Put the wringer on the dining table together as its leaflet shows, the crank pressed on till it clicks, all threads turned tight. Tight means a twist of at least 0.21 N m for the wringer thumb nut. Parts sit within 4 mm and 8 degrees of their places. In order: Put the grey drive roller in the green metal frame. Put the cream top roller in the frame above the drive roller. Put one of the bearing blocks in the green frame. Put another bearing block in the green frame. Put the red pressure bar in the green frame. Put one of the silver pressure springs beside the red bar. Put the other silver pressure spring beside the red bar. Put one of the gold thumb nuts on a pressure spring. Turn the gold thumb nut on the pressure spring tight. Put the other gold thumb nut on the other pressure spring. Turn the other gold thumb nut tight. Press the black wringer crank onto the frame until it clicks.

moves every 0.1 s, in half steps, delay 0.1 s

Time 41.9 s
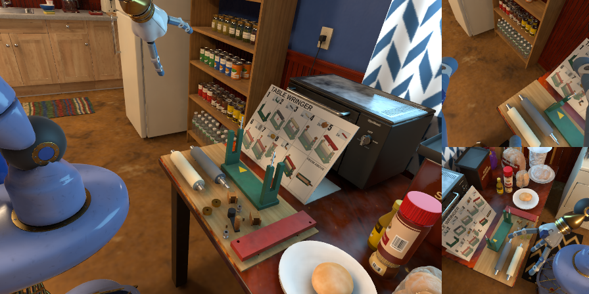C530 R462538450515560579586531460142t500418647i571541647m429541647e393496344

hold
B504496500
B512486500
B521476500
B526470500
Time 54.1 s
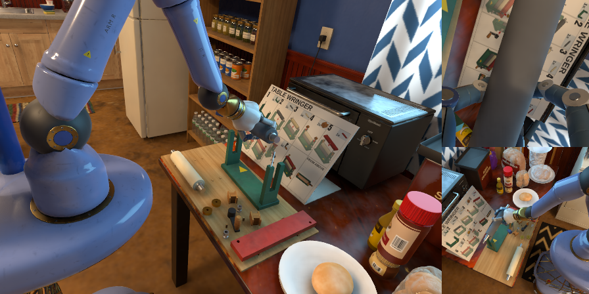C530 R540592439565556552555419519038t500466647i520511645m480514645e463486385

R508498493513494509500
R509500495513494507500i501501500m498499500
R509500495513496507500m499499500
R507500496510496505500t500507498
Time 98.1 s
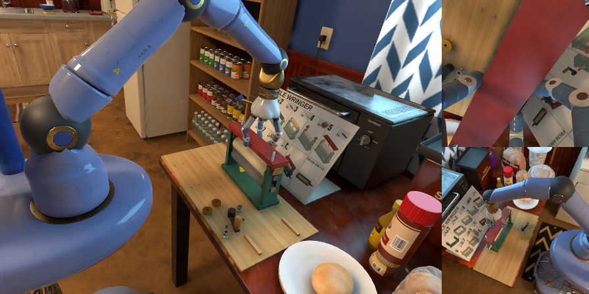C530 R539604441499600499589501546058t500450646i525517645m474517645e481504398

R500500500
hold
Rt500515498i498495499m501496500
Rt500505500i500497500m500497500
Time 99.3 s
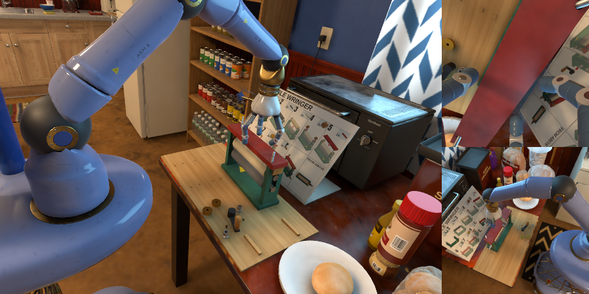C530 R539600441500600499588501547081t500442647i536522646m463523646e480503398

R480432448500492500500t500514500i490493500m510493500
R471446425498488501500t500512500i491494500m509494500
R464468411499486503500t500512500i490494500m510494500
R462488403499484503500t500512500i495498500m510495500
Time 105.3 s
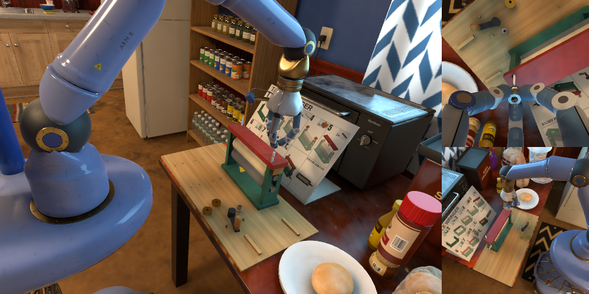C530 R544587412498600500553501585011t500486646i511507646m489507646e477492379

R502512499
R502522499
R500520500499500498500
R500518500
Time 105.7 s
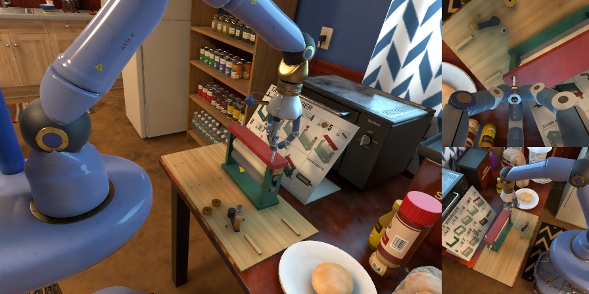C530 R544590412499600500553501585011t500486646i511507646m489507646e478493379

R500522500
R500530500
R499532498
R499528498
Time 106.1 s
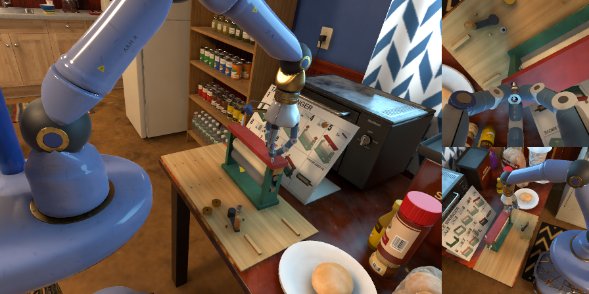C530 R544595412499600500553501585011t500486646i511507646m489507646e480494380

R500516500
hold
hold
hold
R500500500t500502499i497499498m503498498
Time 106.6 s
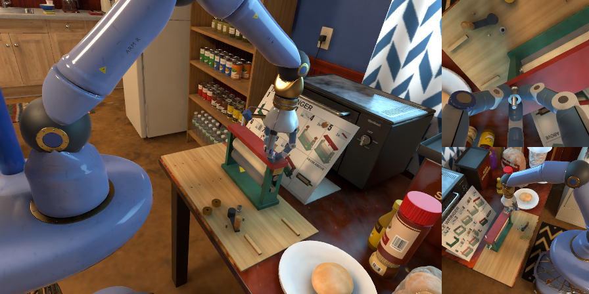C530 R544599412499600500553500585011t500486646i511507646m489507646e481495380

R500502500t500501500i499500500m501500500
R500500500t500499500i501501500m499501500
R500494500t500498500i502501500m498501500
R499478498t500497500i502501500m498501500
R497460499t500501500i499500500m500499500
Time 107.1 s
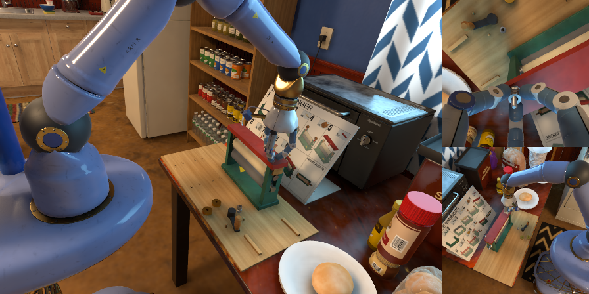C530 R544599412499600500553501585014t500484646i513507646m488508646e481495380

R486450494500496500500t500496500i504502500m495502500
R471452486501492502500t500496500i505503500
R442476476499482503500m495503500
R421506468498472501500i503502501m497502501
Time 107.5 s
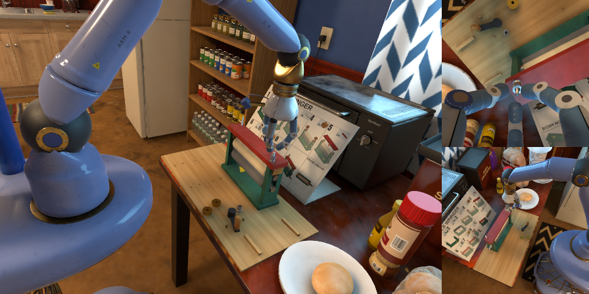C530 R541589410499600500551500586020t500481646i515509646m485509646e475491378

R419536467500464500500
R433562473501460502500t500499500
R455582483499458503500
R472594490498458501500
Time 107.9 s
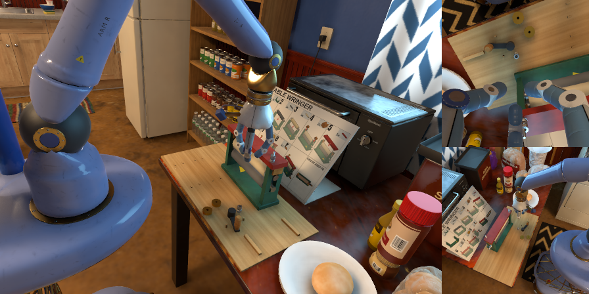C530 R525596403499600500527500596027t500479646i518511647m482511647e466485373

R489598499500458500500
R504600505500460500500
R515596508500466500500
R520592511502470499500
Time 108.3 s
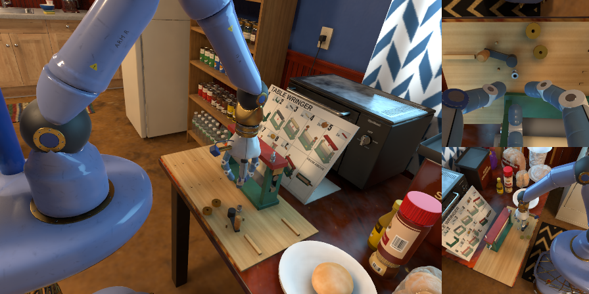C530 R521618403499600499495501600027t500479646i518511647m481511647e478492376

R518572511501482497500
R515552508499490498500
R508528504
hold
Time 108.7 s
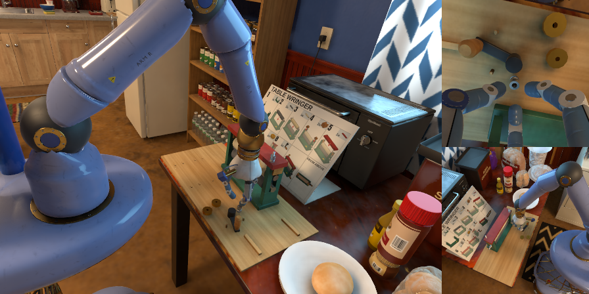C530 R525634405498600499479500598027t500479646i518511647m481511647e489503379

hold
hold
hold
hold
R500516500
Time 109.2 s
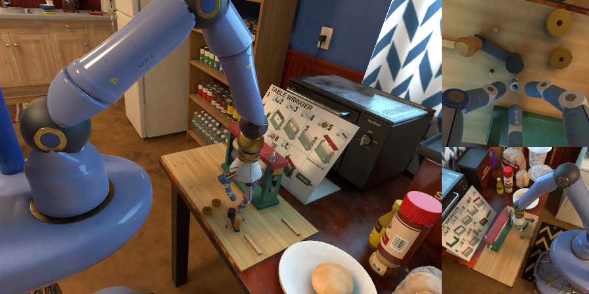C530 R525635405499600500478500598027t500479646i518511647m481511647e490504380

R500530500t500502501i497498500m503498500
R502532499t500504501i496497500m504498500
R499528498t500504500m504498500
R499516498t500503498i496497498m504497498
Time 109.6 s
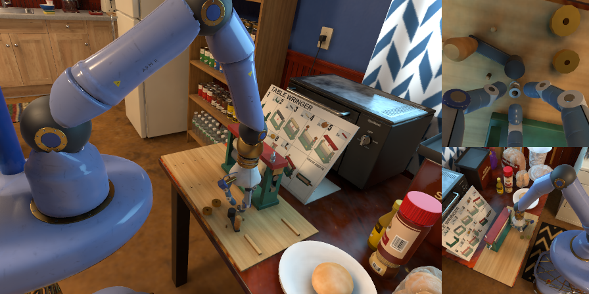C530 R525641405499600500478500598023t500480647i516510647m483510647e493507381

Rt500502500i499500500m501499500
R500500500t500501500
Ri499499501m501499501
Rt500505500i496498500m504498500
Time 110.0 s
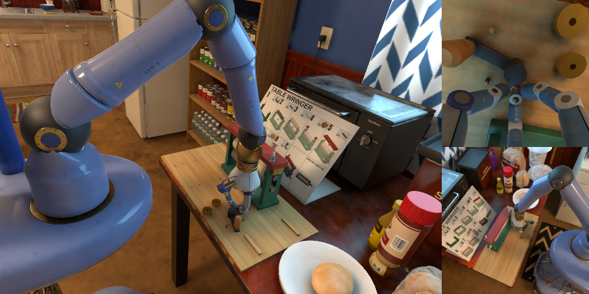C530 R525643405499600500478500598017t500483646i514508647m486508647e494508382

Ri495497500m505497500
Rt500505500i495497500m505497500
Rt500501499i497498498m504498498
Rt500504497i493496495m508496495
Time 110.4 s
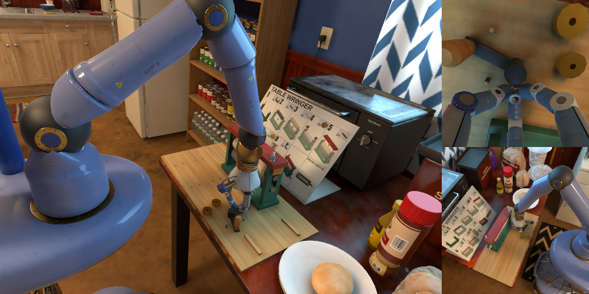C530 R525643405499600500478500598012t500486647i512507648m488507648e493508382

Rt500505497i492496495
Ri493497496
hold
hold
R497478499m507496496
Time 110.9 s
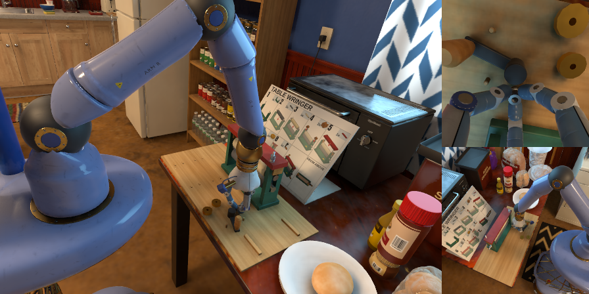C530 R525643405499600500478500598011t500487646i511506646m489506647e494508382

R493454498
R482434497
R475418499
R472408511
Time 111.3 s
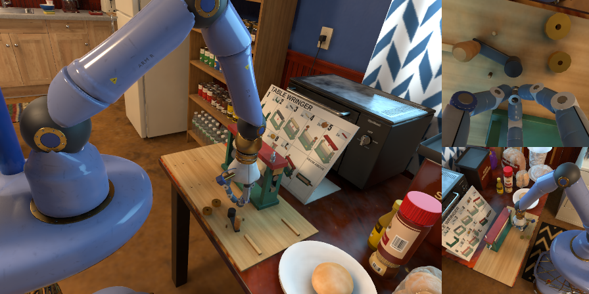C530 R524636405499600500478500598011t500487646i511506646m488506647e488502379

R476406524
R483410541
R490416555
R496422568
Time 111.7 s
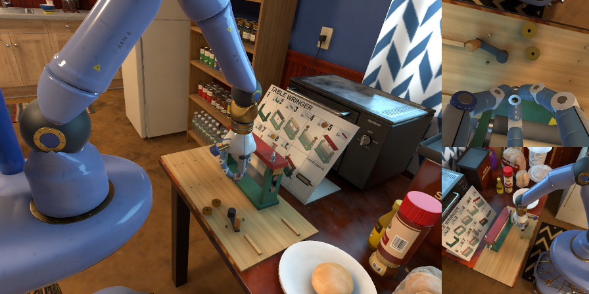C530 R518614409500600500479500598011t500487646i511506646m488506647e475490376

R500430575
R506438582
R510444587
R511452591
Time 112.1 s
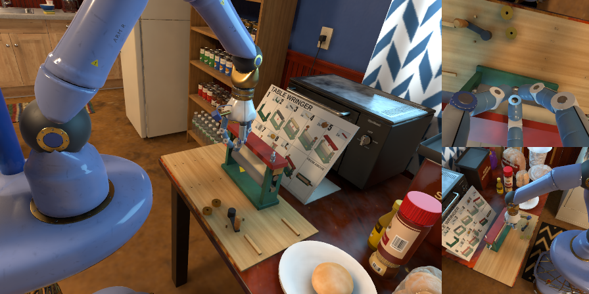C530 R519598425499600499479501598011t500487646i511506646m488506646e470488380

R514458592
R518464593
R519470595
R521480594
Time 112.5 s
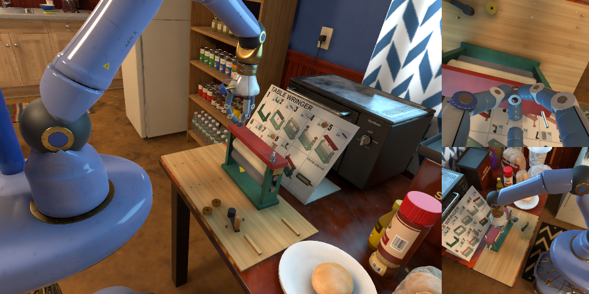C530 R522588446499600499479501598011t500487646i511506646m488506646e473493389

R521488590
R516504566
R510518539
R505514517
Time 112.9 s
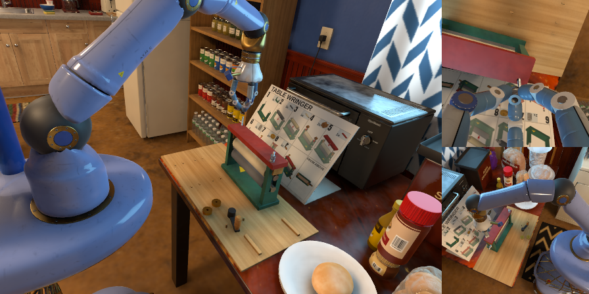C530 R525585463499600499479501598011t500487646i511506646m488506647e479504401

hold
R500500500
hold
R500502500
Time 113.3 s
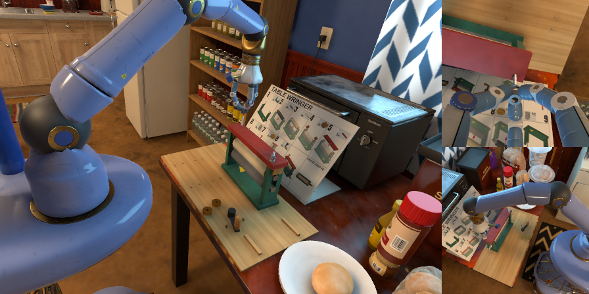C530 R526587467499600499479501598011t500487646i511506646m488506646e480506403

R499510498
R499520498
R500522500
R500518500
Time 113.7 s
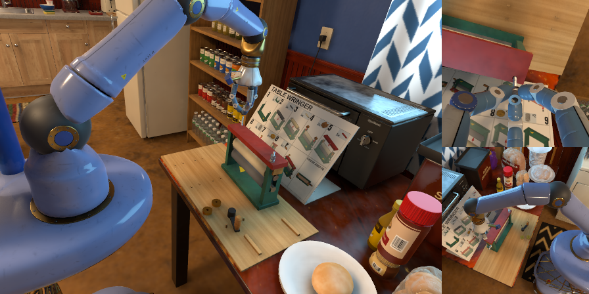C530 R526590467499600499479501598011t500487646i511506646m488506646e480506403

R500520500
R500528500
R500532500
R500530500
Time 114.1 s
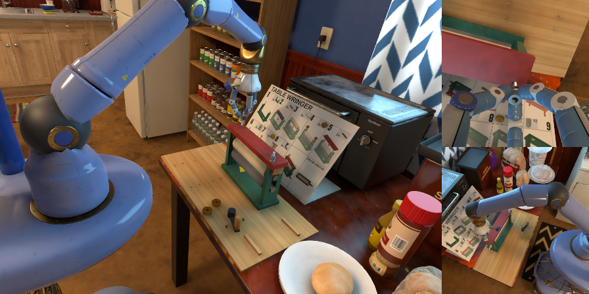C530 R526595467499600499479501598011t500487646i511506646m488506646e481508404

R499516498
Ri494498497m506495496
hold
R500500500
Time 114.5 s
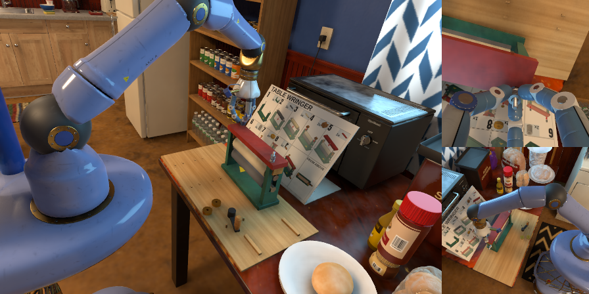C530 R526599466499600499479501598011t500487646i511506646m488506646e482509405

hold
hold
Rt500503499i497499499m504498499
R500502500t500499500i500499500m501500500
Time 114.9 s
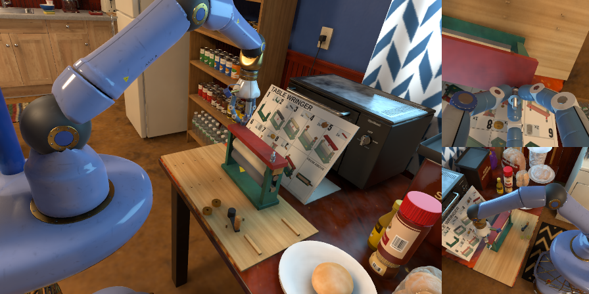C530 R526599467499600499479501598011t500487646i511507646m488506646e482509405

R500500500i501500500m499500500
R500494500t500498500i502501500m499501500
R499478498t500498500m498501500
R499460496t500501500i499500500m500500499
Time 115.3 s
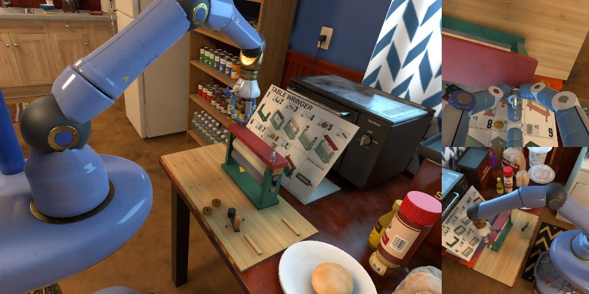C530 R526599467499600499479501598014t500485647i512507647m487507647e481509405

R495452485t500496500i504503500m496502500
R489454466500498500500t500490500i509506500m491505500
R479468438500494500500t500488500i511506500m490506500
R472488415500494500500m493505500
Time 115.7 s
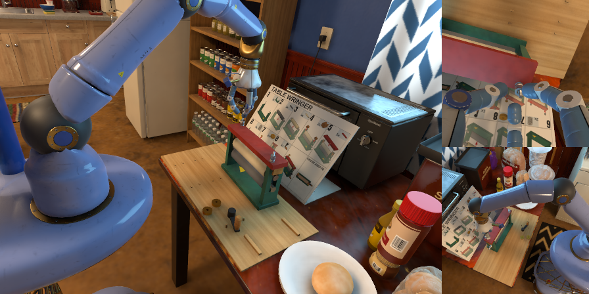C530 R525590463500600500478500598022t500481647i515509646m483509647e479503400

R469504405499492503500
R469516405499490503500
R471528406498490501500
R472536410498490501500
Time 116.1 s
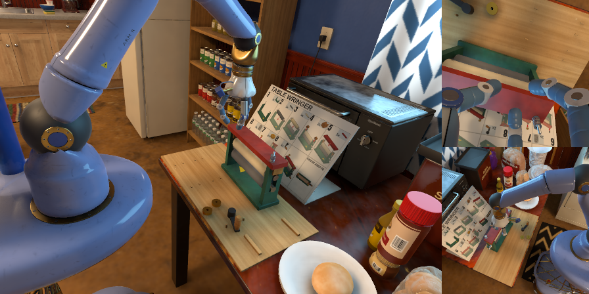C530 R518591440500600500471500596039t500472647i523513647m476513647e471491387

R472548417499490503500
R474558422499490503500
R477568432498490501500
R479576439498490501500
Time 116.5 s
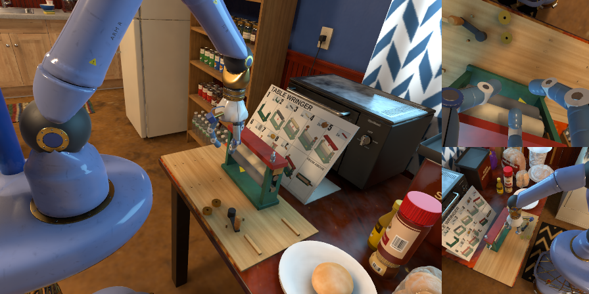C530 R512602422499600500463500593039t500472647i524514647m476513647e468486379

R484584448500490500500
R488590460500490500500
R490592474500492500500
R493592483500494500500
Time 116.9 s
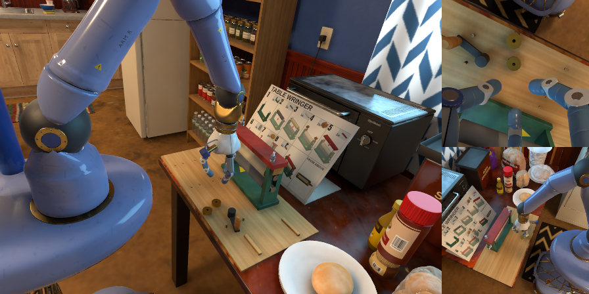C530 R509619412499600500457500590039t500472647i524514647m476513647e475490378

R497574490499496498500
R498552494
R499526498
hold
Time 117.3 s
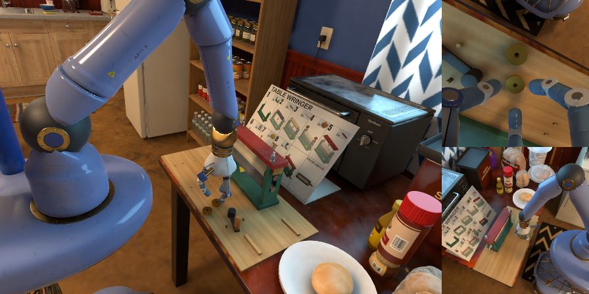C530 R507636410499600500454500589039t500472647i524514647m476513647e484499384

hold
hold
R500516500
R501530502500498500500
R501534502
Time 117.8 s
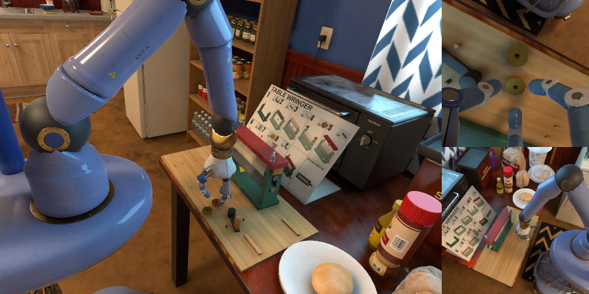C530 R507638410499600500454500589039t500472647i524514647m476513647e485501386

R500528500
R500516500
hold
hold
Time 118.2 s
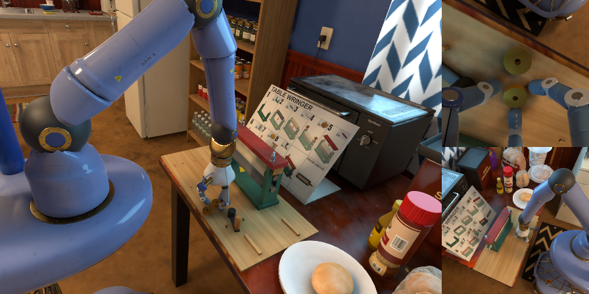C530 R507644410499600500453500588039t500472647i524514647m476513647e488505389

Rt500503500i498499500m503499500
Rt500505500i496498500m505498500
Rt500505500
Rt500505500i496498500m504497500
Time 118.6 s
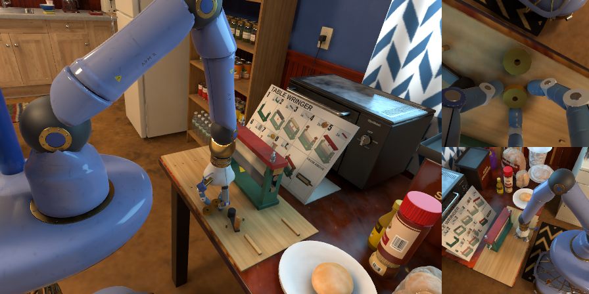C530 R507644410499600500453500588033t500476647i522512647m479512647e488505389

Rt500505500i496497500m504497500
Rt500503500i496497500m504497500
Rt500499500i496497500m501500500
Rt500503498i497498498m504498498
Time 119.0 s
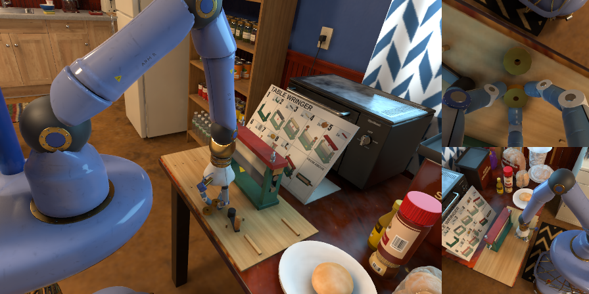C530 R507644410499600500453500588026t500479647i518510647m482510647e488505389

Rt500507497i493496496m508495496
Rt500508497i493496496m509495496
hold
Rm508495496
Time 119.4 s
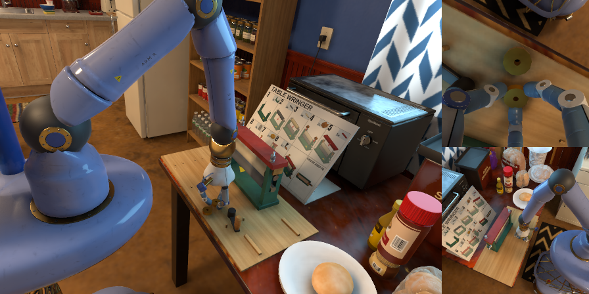C530 R507644410499600500453500588025t500480646i518510646m483510647e488505389

Ri493496497
hold
hold
R500478500
R502454499500494500500
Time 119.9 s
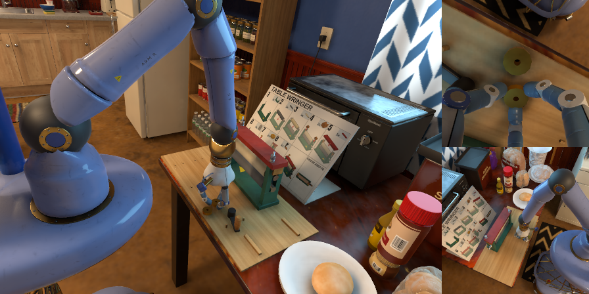C530 R507644410499600500453500588024t500480646i518510646m483510647e488505389

R504430499500480500500
R508412500500468500500t500507497i491496496m509494496
R516402499498454501500t500508497i490495495m510494495
R523402501499444503500t500509497i489494495m511493495
